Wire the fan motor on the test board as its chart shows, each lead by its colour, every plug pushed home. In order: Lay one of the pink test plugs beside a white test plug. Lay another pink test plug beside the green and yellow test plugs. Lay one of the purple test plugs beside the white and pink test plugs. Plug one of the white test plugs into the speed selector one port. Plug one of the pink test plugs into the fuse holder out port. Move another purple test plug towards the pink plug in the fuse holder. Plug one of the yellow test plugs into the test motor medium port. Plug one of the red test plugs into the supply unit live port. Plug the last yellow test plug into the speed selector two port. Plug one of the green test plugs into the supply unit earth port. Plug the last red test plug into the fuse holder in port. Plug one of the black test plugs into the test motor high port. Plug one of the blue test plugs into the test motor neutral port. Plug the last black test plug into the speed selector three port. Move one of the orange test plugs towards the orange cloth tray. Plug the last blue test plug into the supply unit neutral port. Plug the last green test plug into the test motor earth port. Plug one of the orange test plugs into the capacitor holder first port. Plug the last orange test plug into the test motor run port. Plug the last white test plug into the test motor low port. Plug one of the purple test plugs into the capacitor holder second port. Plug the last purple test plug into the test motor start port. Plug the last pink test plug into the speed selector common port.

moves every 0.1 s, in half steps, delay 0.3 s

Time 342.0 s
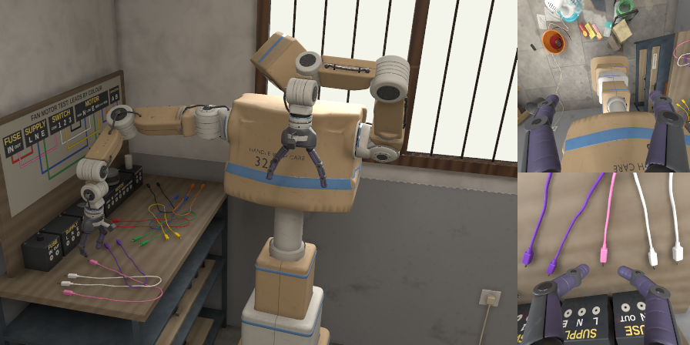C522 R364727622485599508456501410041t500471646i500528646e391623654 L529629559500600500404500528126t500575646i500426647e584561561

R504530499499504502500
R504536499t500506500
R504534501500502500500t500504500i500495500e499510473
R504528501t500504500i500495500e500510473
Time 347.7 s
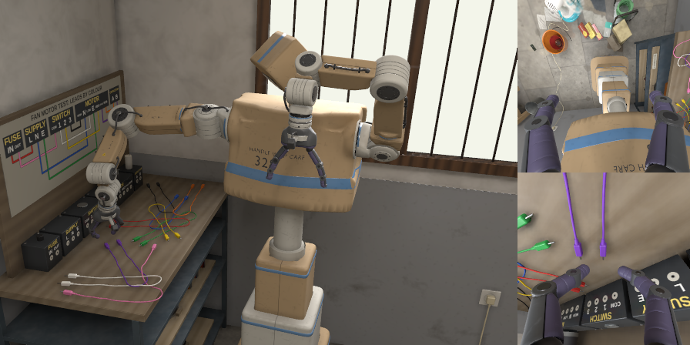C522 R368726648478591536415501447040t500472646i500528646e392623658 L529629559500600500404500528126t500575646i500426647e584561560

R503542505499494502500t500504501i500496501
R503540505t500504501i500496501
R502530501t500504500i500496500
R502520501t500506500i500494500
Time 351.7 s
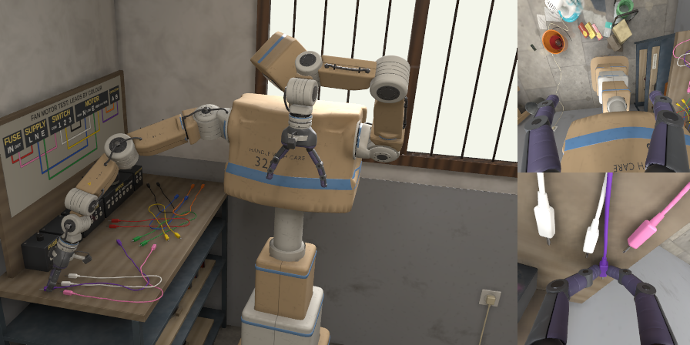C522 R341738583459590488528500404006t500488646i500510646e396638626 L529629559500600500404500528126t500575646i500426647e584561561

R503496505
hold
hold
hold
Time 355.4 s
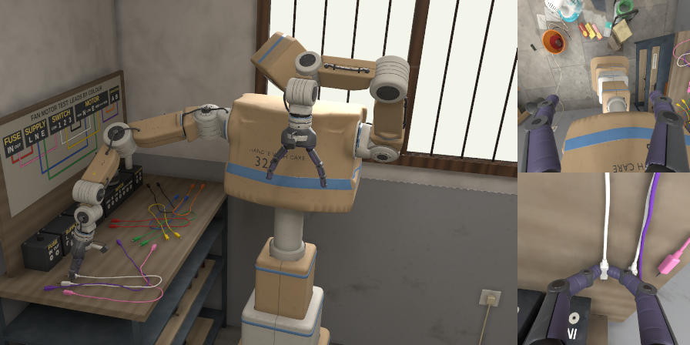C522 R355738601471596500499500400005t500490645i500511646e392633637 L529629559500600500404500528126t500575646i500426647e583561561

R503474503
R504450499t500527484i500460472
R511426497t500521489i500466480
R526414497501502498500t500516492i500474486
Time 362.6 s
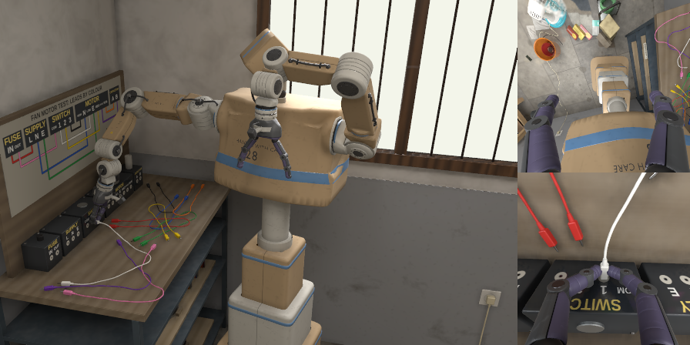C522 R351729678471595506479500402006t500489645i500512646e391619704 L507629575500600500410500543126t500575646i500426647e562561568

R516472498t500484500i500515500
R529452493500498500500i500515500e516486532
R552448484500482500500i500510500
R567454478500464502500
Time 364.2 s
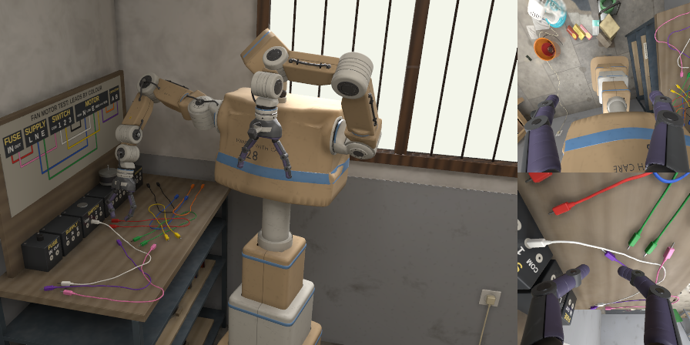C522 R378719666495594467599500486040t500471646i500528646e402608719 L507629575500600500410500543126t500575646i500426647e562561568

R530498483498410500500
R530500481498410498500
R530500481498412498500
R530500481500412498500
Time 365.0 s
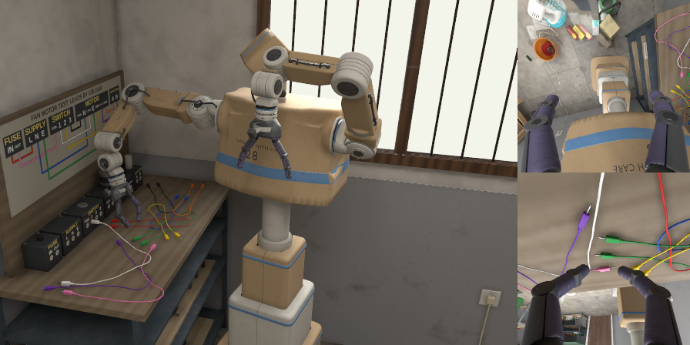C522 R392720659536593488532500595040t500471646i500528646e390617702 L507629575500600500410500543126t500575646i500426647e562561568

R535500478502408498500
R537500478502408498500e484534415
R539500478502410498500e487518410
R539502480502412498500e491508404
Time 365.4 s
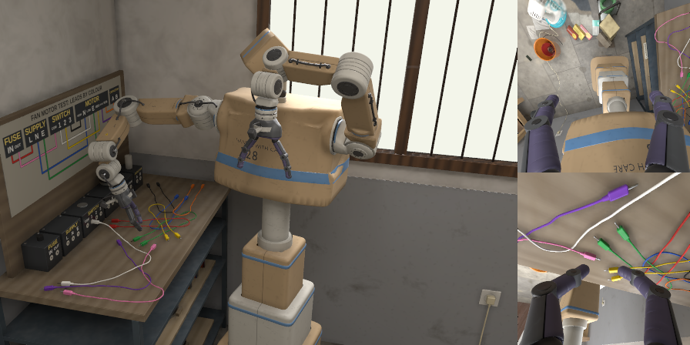C522 R399720655536592514465500594040t500471646i500528646e386627688 L507629575500600500410500543126t500575646i500426647e562561568

R541504481504410498500e498502399
R538508482504414498500e505494394
R532520488502434500500e509492408
R521528492500456500500e512498431
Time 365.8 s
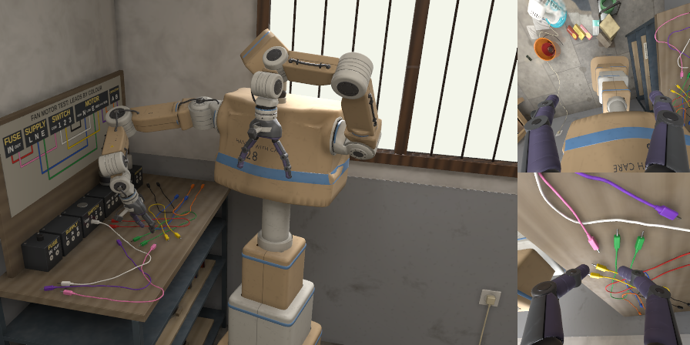C522 R407721650520591536413500549040t500471646i500528646e384629668 L507629575500600500410500543126t500575646i500426647e562561568

R512518497500478500500
hold
hold
hold
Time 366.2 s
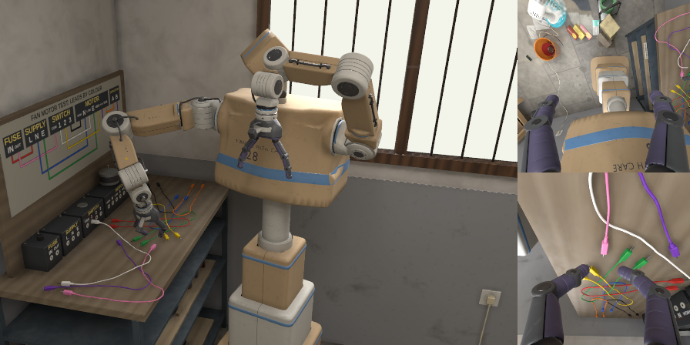C522 R411726648505591542401499514040t500471646i500528646e386628652 L507629575500600500410500543126t500575646i500426647e561561568

R500514502500508498500t500504500i500496500
R498530504500514498500
R498536504500514500500t500504500i500496500
R498536502500510500500t500504500i500496500
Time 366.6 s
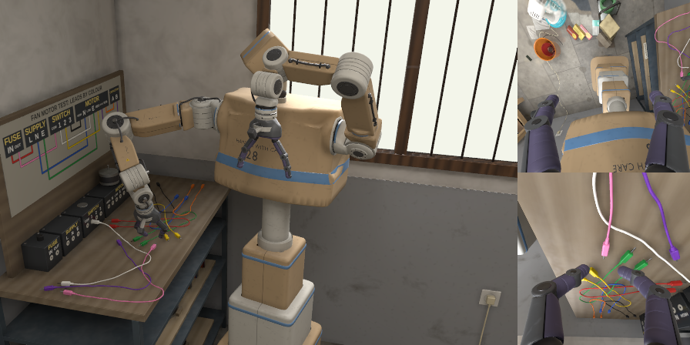C522 R411728648507591542401500516039t500472646i500527646e386629653 L507629575500600500410500543126t500575646i500426647e561561568

R500532500500506500500t500504500i500496500
R504524500t500504500i500496500
R504512500t500504500i500496500
R502504500t500504500i500496500
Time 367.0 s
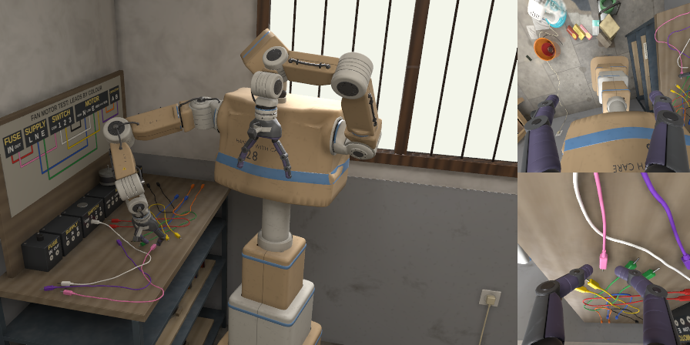C522 R410736649511590542403500524028t500478646i500522646e387634652 L507629575500600500410500543126t500575646i500426647e561561568

R502500502t500504500i500496500
Rt500504500i500496500
Rt500504500i500496500
Rt500504500i500496500
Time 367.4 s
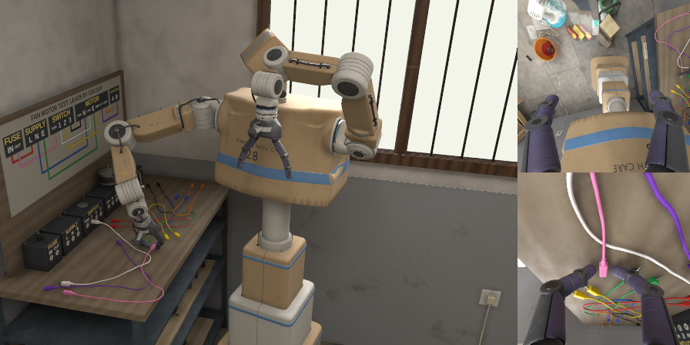C522 R410738649511590542403500524020t500482646i500519646e388635652 L507629575500600500410500543126t500575646i500426647e561561568

Rt500504500i500501500
Rt500505500
Rt500505498i500492497
Rt500518491i500472487
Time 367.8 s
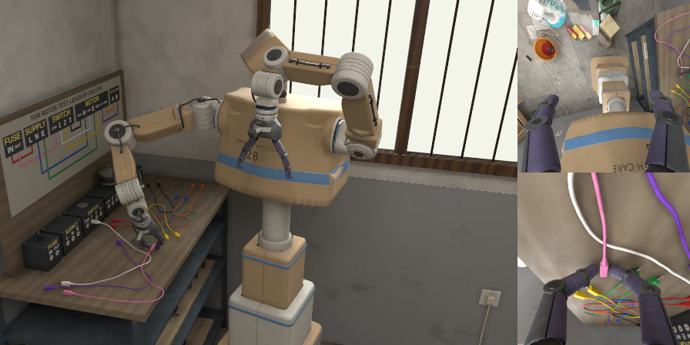C522 R410738649511590541403501524014t500485646i500515646e388635652 L507629575500600500410500543126t500575646i500426647e561561568

Rt500528483i500459473
Rt500530480i500458469
R502496500i500458470
R504474500
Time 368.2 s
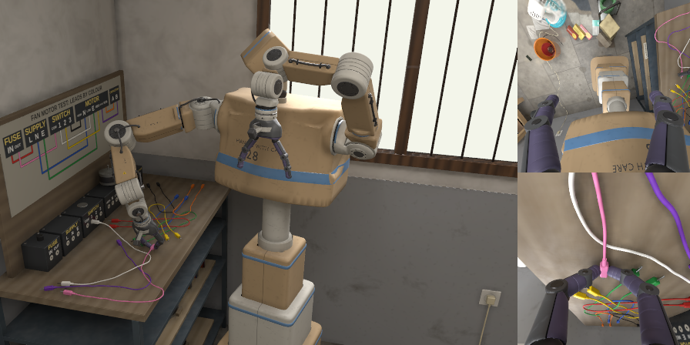C522 R410738649511590541403501524006t500489644i500511645e388635652 L507629575500600500410500543126t500575646i500426647e561561568

R504446500500504502500t500525486i500463476
R496432500500532502500t500520490i500469483
R486430498502564500500t500514494i500477489
R475444493502582498500t500517491i500473485
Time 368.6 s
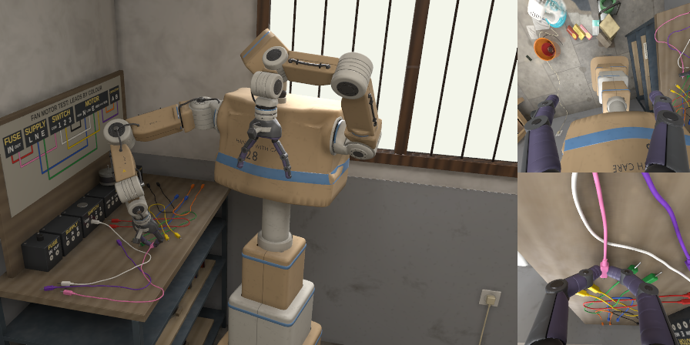C522 R410733648511591541403500525005t500490644i500511645e387632654 L507629575500600500410500543126t500575646i500426647e561561568

R469462490500588498500t500521488i500469481
R465476488500590500500t500525486i500465478
R463486488500588500500
R463492488500590500500t500524486
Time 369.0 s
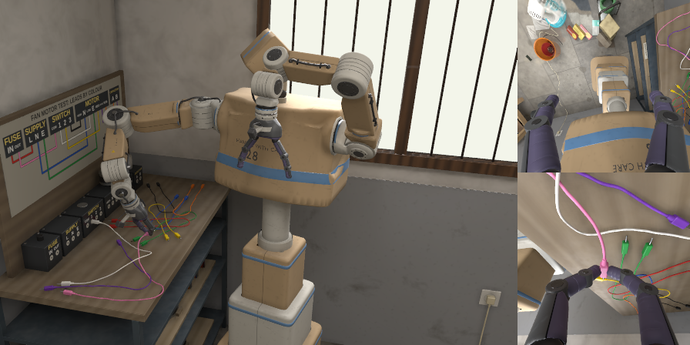C522 R405721647532590529433500574006t500489644i500511645e384626668 L507629575500600500410500543126t500575646i500426647e561561568

R461494487500592500500t500527484i500461473
R463496490498588498500t500529481i500458469
R463496488498588500500t500528482i500459471
R463496488498592500500
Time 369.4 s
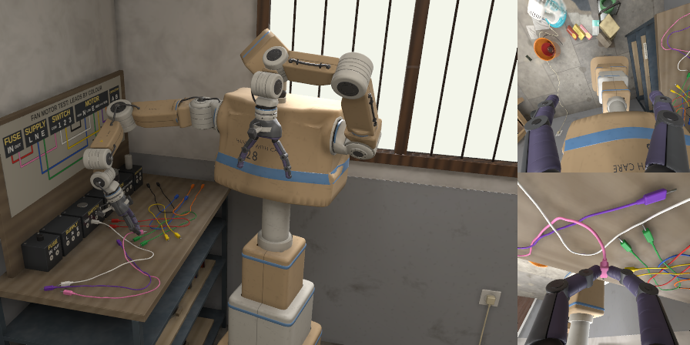C522 R396720643543590502495500600005t500490644i500511645e384624681 L507629575500600500410500543126t500575646i500426647e562561568

R467496488498590500500t500529482i500458469
R467496486498590500500
R468496484498590500500
R470496484498592500500
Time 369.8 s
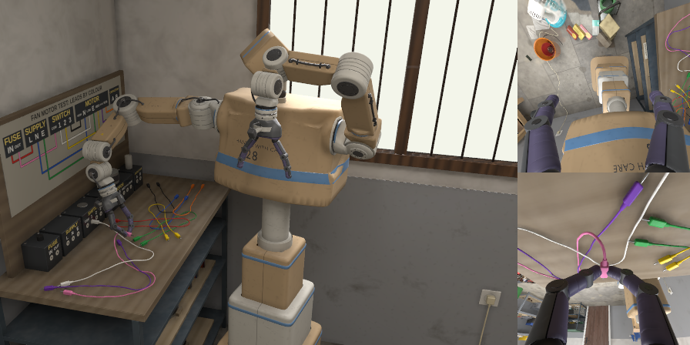C522 R388720639536590474559500580005t500490644i500511645e387622695 L507629575500600500410500543126t500575646i500426647e562561568

R470498484498592502500e516496532
R470498482498592502500e512502522 Le495502507
R470496480498590500500
R468494480498592500500
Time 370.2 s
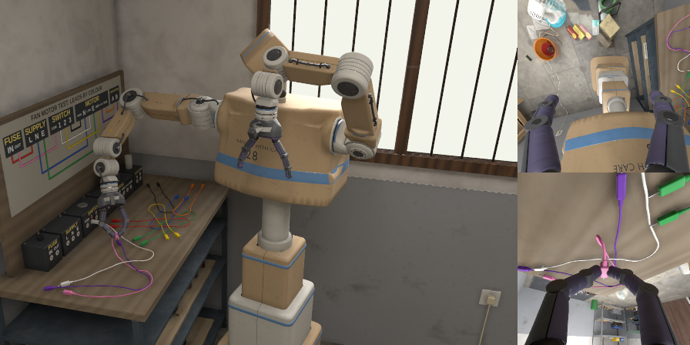C522 R379720635510589456597501524005t500490644i500511645e391620703 L507629575500600500410500543126t500575646i500426647e562561568

R470498480498592502500
R470498478498590502500
R468496478498590500500
R469496476498592500500e469512410
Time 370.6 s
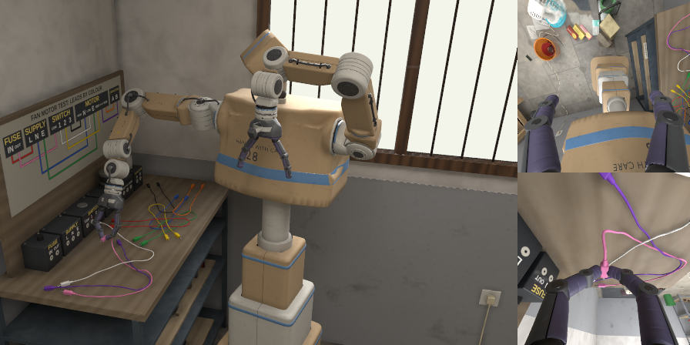C522 R371720630479589459590501456005t500490644i500511645e390621702 L507629575500600500410500543126t500575646i500426647e562561569

R467496476500590502500e471512388
R461494473502592504500
R463500475502592502500
R449510474500582502500
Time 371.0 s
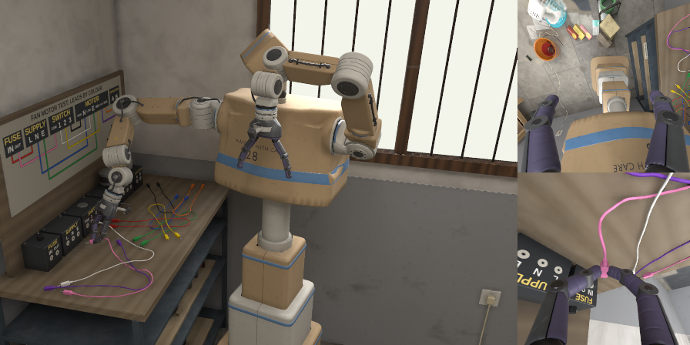C522 R362720626458588479543499410005t500490644i500511645e385624685 L507629575500600500410500543126t500575646i500426647e562561568

R436524476502568500500
R447536488502542500500
R466544500
R483528504
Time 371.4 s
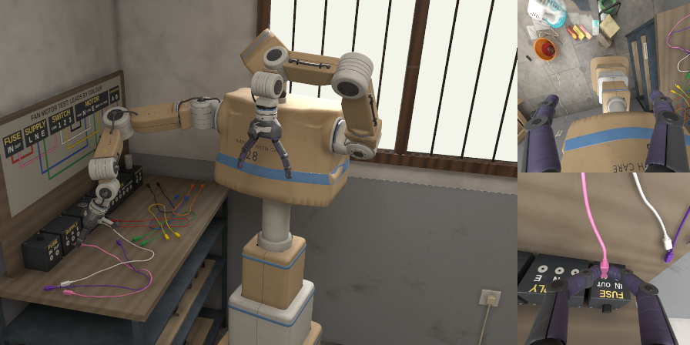C522 R350723620453588507484500401005t500490644i500511645e385629659 L507629575500600500410500543126t500575646i500426647e562561568

hold
R504498502t500527483i500459470
Rt500522488i500465478
Rt500516492i500473485
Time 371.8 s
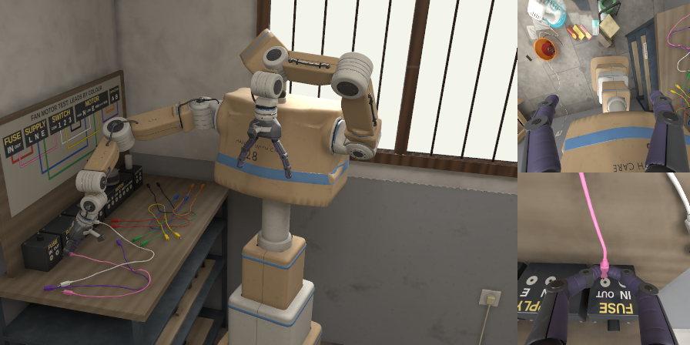C522 R345730620454588511478500403005t500490644i500511645e387633654 L507629575500600500410500543126t500575646i500426647e562561568

Rt500512495i500479490
R500494500
R494494497498500498500
R492496499
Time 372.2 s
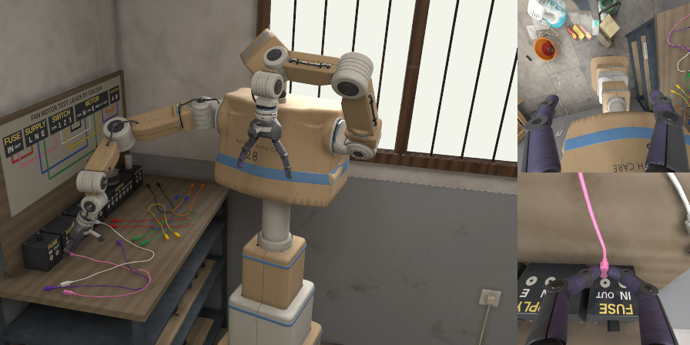C522 R345730620453588511478500403006t500489645i500511645e387634654 L507629575500600500410500543126t500575646i500426647e562561568

R490496503500498500500
R483496504
R477496505500500500500
R483496506
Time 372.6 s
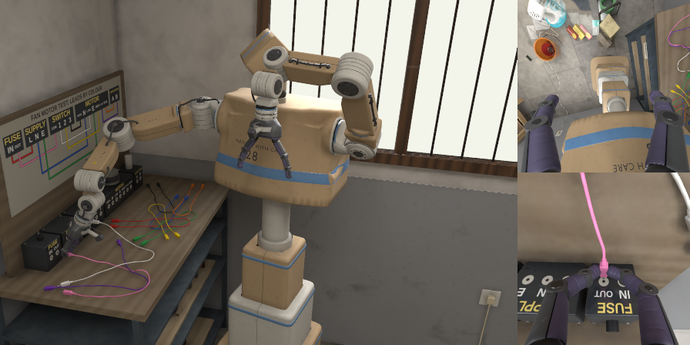C522 R343730620454588510478500402006t500488645i500511645e387634654 L507629575500600500410500543126t500575646i500426647e562561568

R489496507t500515493i500477489
R491498505t500519490i500473485
R491498507t500522488i500469481
R489500509t500525486i500465477
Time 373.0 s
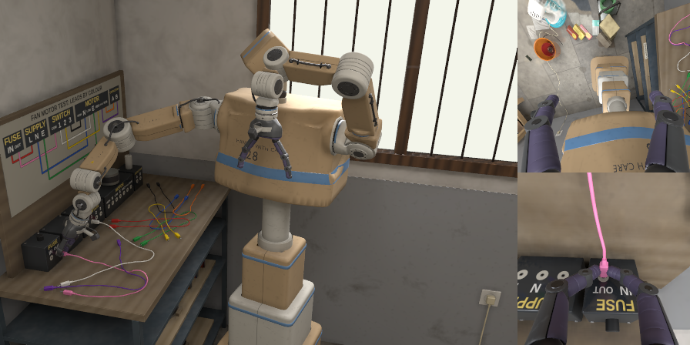C522 R340730621455589510478500402006t500488645i500511645e387634654 L507629575500600500410500543126t500575646i500426647e562561568

R485500508t500527483i500461473
R481500510t500530481i500458469
R476500511
R483500510
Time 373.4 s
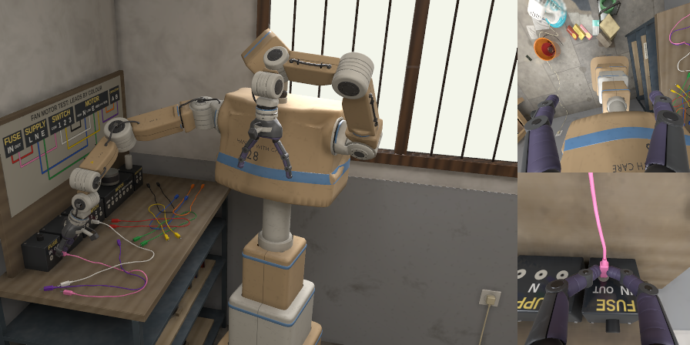C522 R339730621455589510479500402005t500489644i500511644e387634654 L508629575500600500410500543126t500575646i500426647e561561568

hold
hold
hold
R497498506
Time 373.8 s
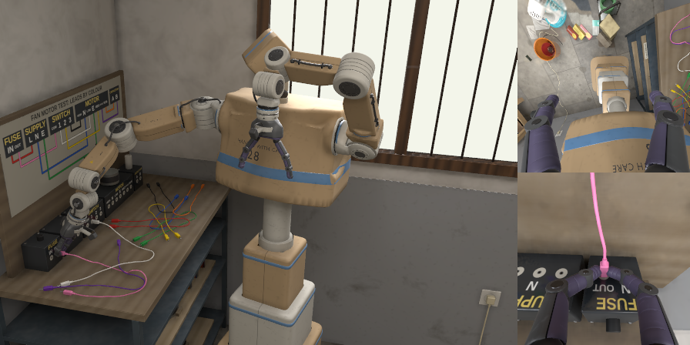C522 R338730621455589510479500402005t500490644i500511644e387634654 L508629575500600500410500543126t500575646i500426647e561561568

R508496501
R508496501
hold
R506496501t500527484i500461474
Rt500529481i500458469
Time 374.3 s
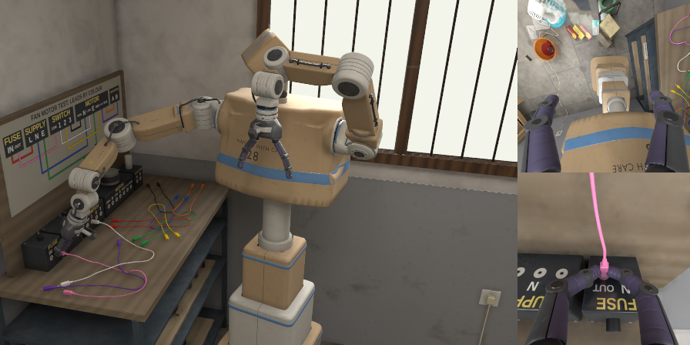C522 R338730621454588510478500402005t500490644i500511644e387634654 L507629575500600500410500543126t500575646i500426647e561561568

Rt500521488i500468481
Rt500508497i500488495
R506496501t500499500i500501500
Rt500497500i500503500
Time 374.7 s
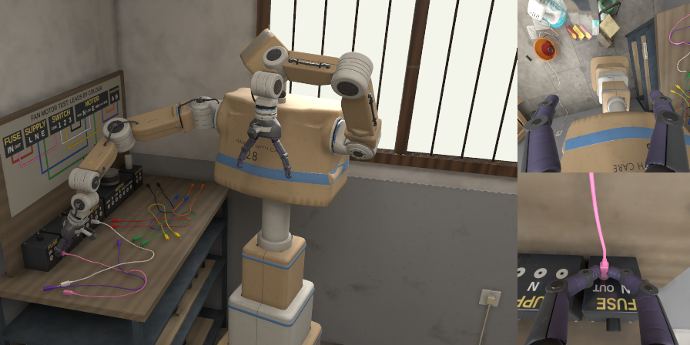C522 R338730621454588510478500402006t500489644i500511645e387634654 L507629575500600500410500543126t500575646i500426647e562561568

R508492501t500496500i500504500
R518470498t500485501i500514501e496480500
R532448502500502500500i500515501
R556444523500512496500i500510501
R573452547499526492500
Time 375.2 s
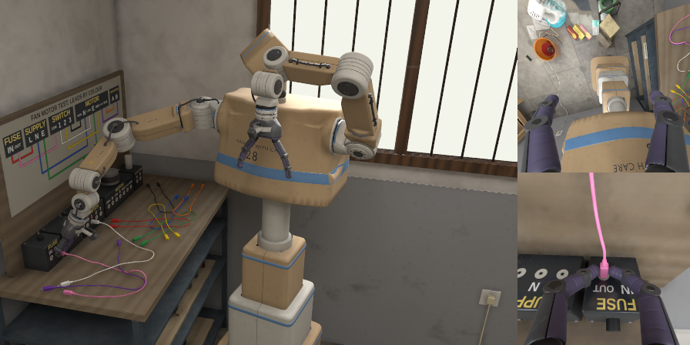C522 R339729621455589510478500402014t500485645i500515645e386632655 L507629575500600500410500543126t500575646i500426647e562561568

R577472566495546487500
R574492573492564483500e495484526
R573502579490572481500e495480538
R575502581486574480500i500501500e497488560
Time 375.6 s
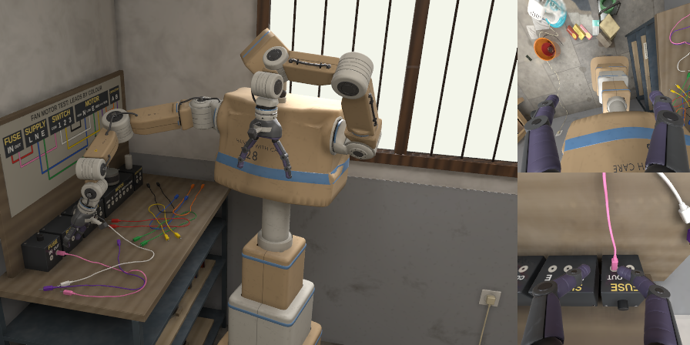C522 R352719627459590514465499406039t500472646i500527646e384627663 L507629575500600500410500543126t500575646i500426647e562561568

R573506581484572484500e501492577
R569510579484568486500
R553522559487552490500
R534534536493532493500
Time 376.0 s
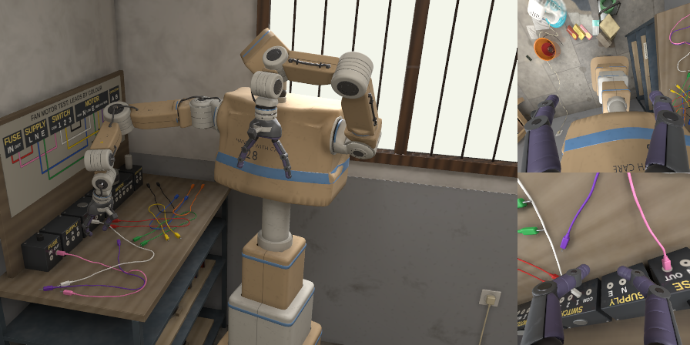C522 R368720644482596521423499436039t500472646i500528646e384624676 L507629575500600500410500543126t500575646i500426647e562561568

R516524516496516498500
hold
hold
hold
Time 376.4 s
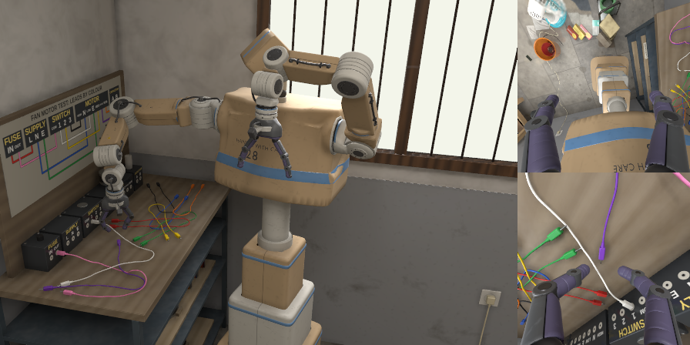C522 R378725655494598517406500465040t500472646i500528646e385624685 L507629575500600500410500543126t500575646i500426647e562561568

R502516502498500498500t500505500i500496500
R502536502498502498500
R500542504t500505500i500496500
R500540502500502500500t500505500i500496500
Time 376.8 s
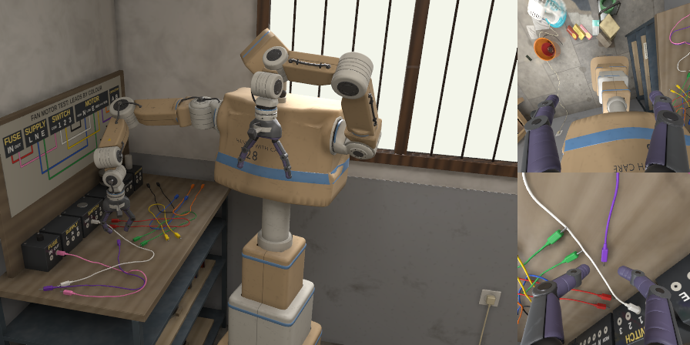C522 R378726655494598516406500466040t500472646i500528646e385625685 L507629575500600500410500543126t500575646i500426647e562561568

R502530502t500504500i500496500
R504520500t500504500i500496500
R504510500t500504500i500496500
Rt500504500i500496500
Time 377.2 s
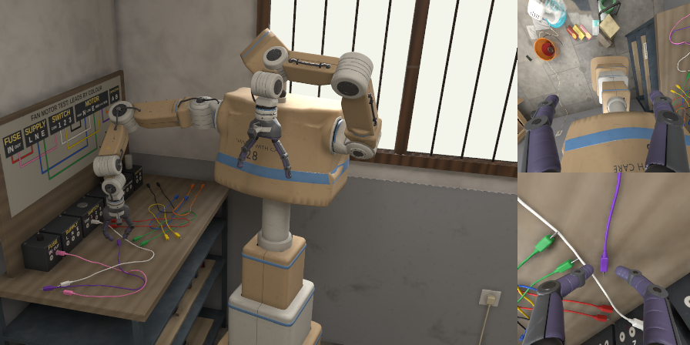C522 R377736655495598517405501468027t500479646i500523646e385628681 L507629575500600500410500543126t500575646i500426647e562561568

Rt500504500i500496500
Rt500505500i500496500
Ri500496500
Rt500505500i500496500
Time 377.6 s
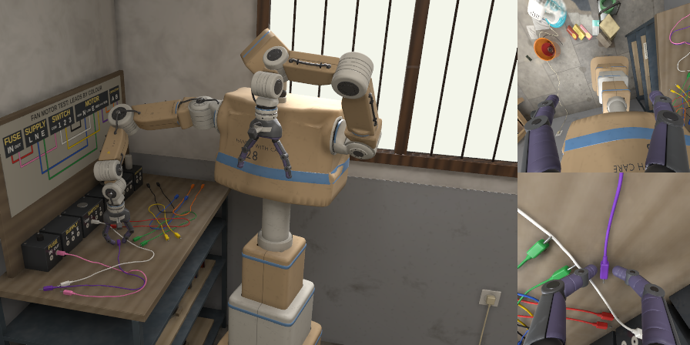C522 R377738656495599516405501468019t500484646i500519646e385629680 L507629575500600500410500543126t500575646i500426647e562561568

Rt500505500i500496500
Rt500505500i500496500
Rt500507497i500490496
Rt500519489i500472485
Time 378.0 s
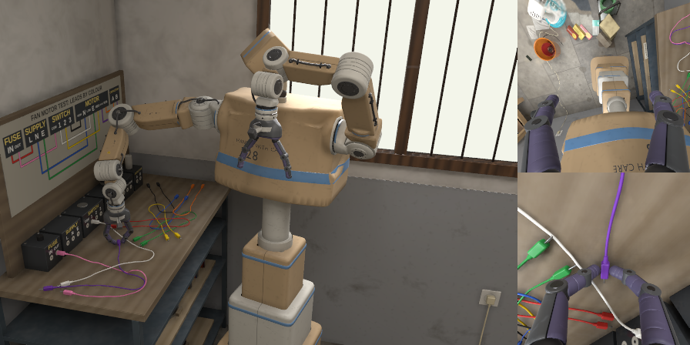C522 R378738656495599517405501468011t500488646i500515646e385629680 L507629575500600500410500543126t500575646i500426647e561561568

R502500500498500504500t500530480i500458470
Rt500531479i500456467
R502496500500500502500i500456467
R502496500
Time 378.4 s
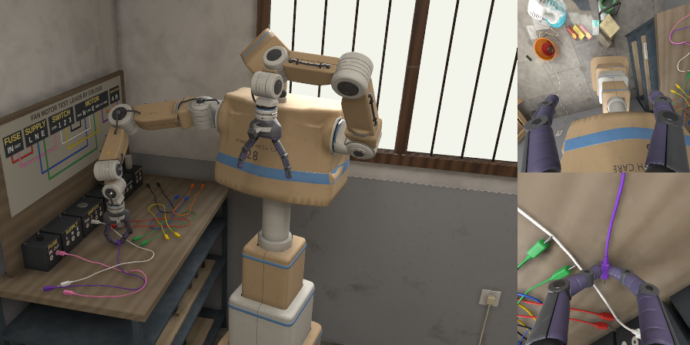C522 R377738656495599516405500468006t500491645i500513645e385629681 L507629575500600500410500543126t500575646i500426647e561561568

Rt500525485i500461474
Rt500520490i500468482
Rt500514493i500475488
R504494498t500513494i500477489
R508478485
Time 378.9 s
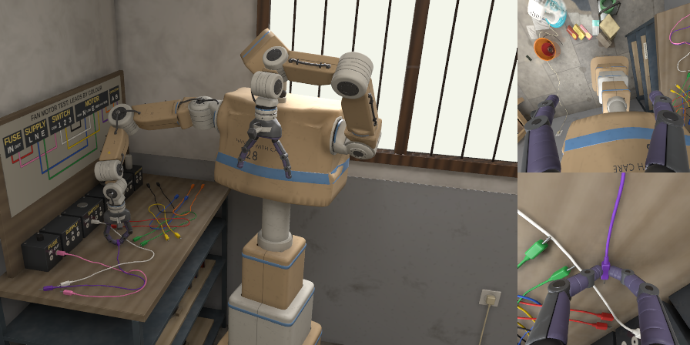C522 R377738656494599516405499468005t500491644i500513645e385629681 L507629575500600500410500543126t500575646i500426647e562561568

R510462465500496500500
R520466436502482498500
R525482412502472500500
R522506420500480500500
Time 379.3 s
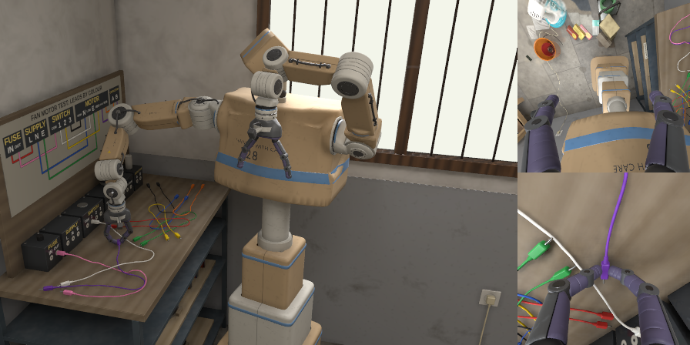C522 R378736653494599516405499467006t500490645i500513646e385628680 L507629575500600500410500543126t500575646i500426647e562561568

R516526448500492500500
R509524477
R504514497
hold
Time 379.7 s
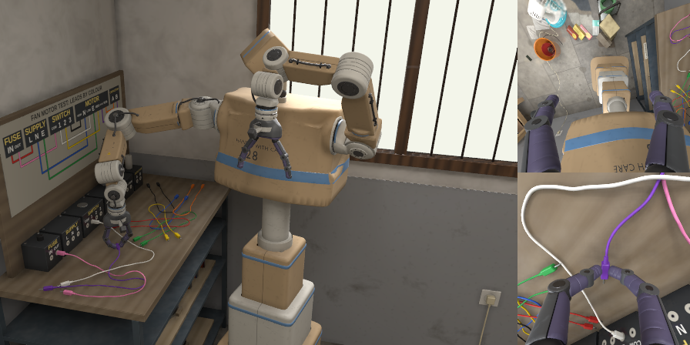C522 R382735637492599515411500454006t500490645i500513646e385632666 L507629575500600500410500543126t500575646i500426647e562561568

hold
R502496500
hold
hold
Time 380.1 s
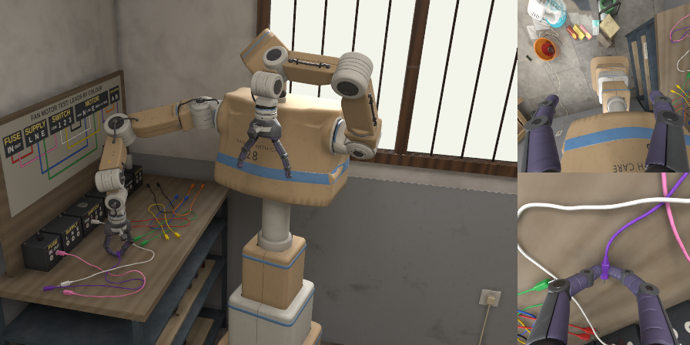C522 R382738635492598515411500454006t500490645i500513646e385633664 L507629575500600500410500543126t500575646i500426647e562561568

hold
Rt500507497i500488495
Rt500499500i500499500
Rt500498500i500502500
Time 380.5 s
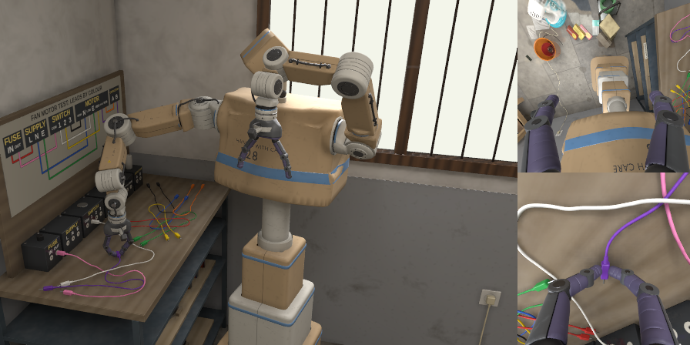C522 R382738635492598515411500454006t500490645i500513646e385633664 L507629575500600500410500543126t500575646i500426647e562561568

Rt500497500i500504500
Rt500488500i500511500
Rt500483500i500515500
Rt500487500i500510500
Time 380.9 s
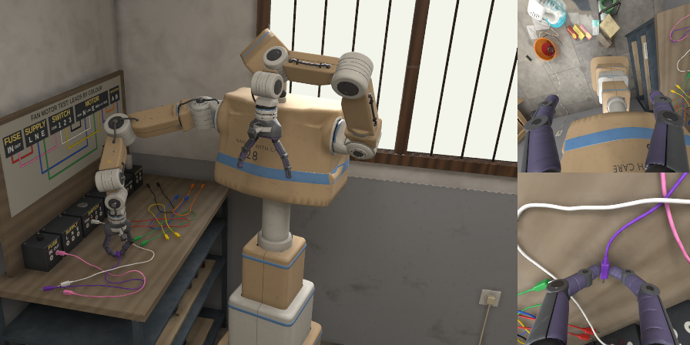C522 R382738635492598515411500454012t500487646i500515646e385633664 L507629575500600500410500543126t500575646i500426647e562561568

Rt500494500
hold
hold
hold
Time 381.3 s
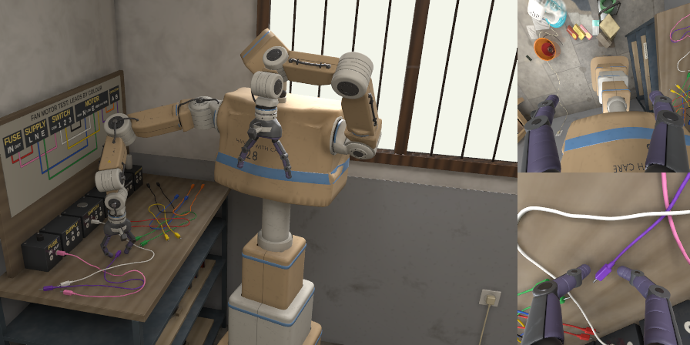C522 R382738635492598515411500454040t500471646i500528646e385633664 L507629575500600500410500543126t500575646i500426647e562561568

hold
R504480500
R504452500
R513436510500482500500
R529436524502450502500
R542450535504426502500e496474534
R546470538504412502500e498482536
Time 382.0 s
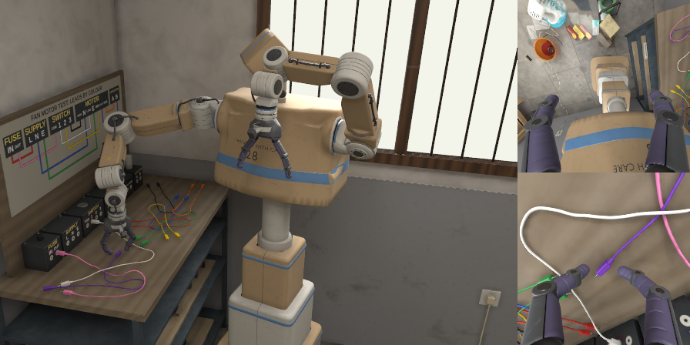C522 R383731635492599515412500452040t500471646i500528646e384629668 L507629575500600500410500543126t500575646i500426647e562561568

R548486538504408502500
R548494540502406502500
R548496540502406504500
R548494540502408504500
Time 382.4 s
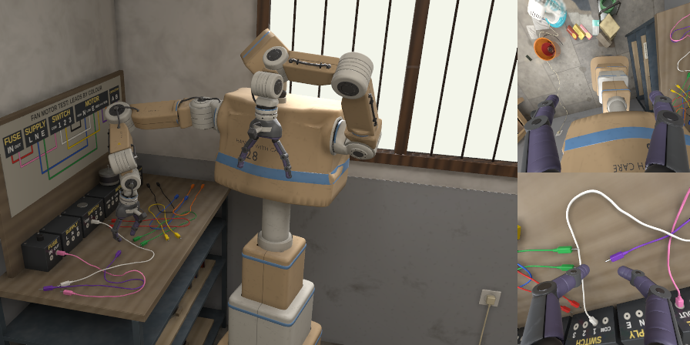C522 R391723642482598508453499412040t500471646i500528646e384625677 L507629575500600500410500543126t500575646i500426647e562561568

R546494540500408502500
R544494537500412502500
R542494535498416502500
R538496535498418502500
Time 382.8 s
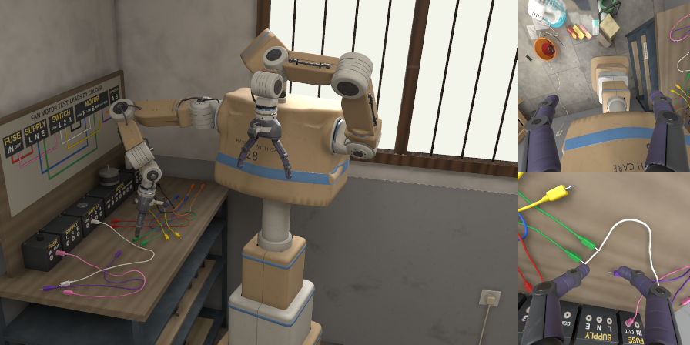C522 R401722650478598495523500403040t500471646i500528646e387624692 L507629575500600500410500543126t500575646i500426647e562561568

R536494533496418502500e548464588
R538494533496412502500e549462574
R542494535496408502500
R542494537496406502500
